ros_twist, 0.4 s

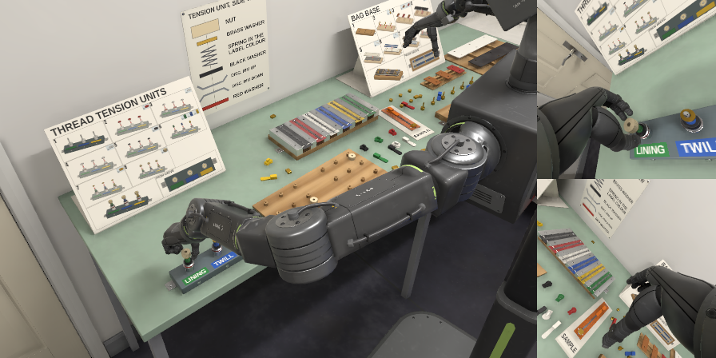R 441 -357 292, 0 0 -100, 100 0 0, 81, tips 13 -10 103, 18 89 104, 3 90 105, -11 90 102, -24 88 86. L 516 503 84, 1 0 -100, -96 -26 -1, 32, tips 11 -16 105, 20 -60 105, 6 -60 105, -8 -34 55, -18 -33 50. Base. Camera -156 873 933, 54 -53 -65, -72 -69 -4

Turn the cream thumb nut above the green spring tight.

right_twist: {linear: {x: 0.001, y: -0.001, z: -0.001}, angular: {x: 0.00, y: 0.00, z: 0.00}}
right_gripper: {position: 0.081}
right_thumb: {thumb_x: 0.000, thumb_y: 0.000, thumb_z: 0.000}
right_index: {index_x: 0.000, index_y: 0.000, index_z: 0.000}
right_middle: {middle_x: 0.000, middle_y: 0.000, middle_z: 0.000}
right_ring: {ring_x: 0.000, ring_y: 0.000, ring_z: 0.000}
right_little: {little_x: 0.000, little_y: 0.000, little_z: 0.000}
left_twist: {linear: {x: 0.017, y: 0.023, z: 0.000}, angular: {x: 0.00, y: 0.00, z: 0.00}}
left_gripper: {position: 0.030}
left_thumb: {thumb_x: 0.000, thumb_y: 0.000, thumb_z: 0.000}
left_index: {index_x: 0.000, index_y: 0.000, index_z: 0.000}
left_middle: {middle_x: 0.000, middle_y: 0.000, middle_z: 0.000}
left_ring: {ring_x: 0.000, ring_y: 0.000, ring_z: 0.000}
left_little: {little_x: 0.000, little_y: 0.000, little_z: 0.000}
cmd_vel: {linear: {x: 0.000, y: 0.000}, angular: {z: 0.000}}
